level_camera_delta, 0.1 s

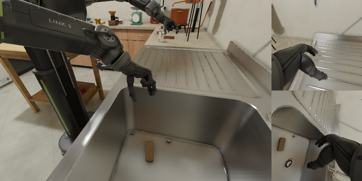R 20 259 332, 26 81 -53, 80 13 59, 62, tips 12 2 105, 20 76 106, 6 76 105, -9 34 55, -18 33 50. L 228 181 894, 17 77 -62, -97 0 -26, 71, tips 13 2 104, 20 -81 105, 6 -80 106, -8 -34 55, -18 -33 50. Camera 1203, -1 58 81, 100 2 0

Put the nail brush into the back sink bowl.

R476447509496486486501t500499500i500501500m500500500l500500500 L500500500500500500501t500500500i500500500m500500500l500500500
